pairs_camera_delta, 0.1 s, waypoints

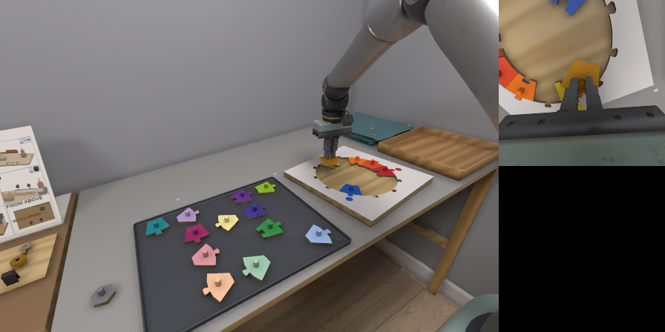R 269 -38 784, 8 88 47, -97 17 -15, 11. Base. Camera 437, -7 -88 -47

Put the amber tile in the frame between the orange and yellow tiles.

position x=+66 y=-19 z=+58 rotation rx=-0.5 ry=-8.7 rz=-5.0 grip=-11 | base forward=+0 left=-1 turn_left=+0.0
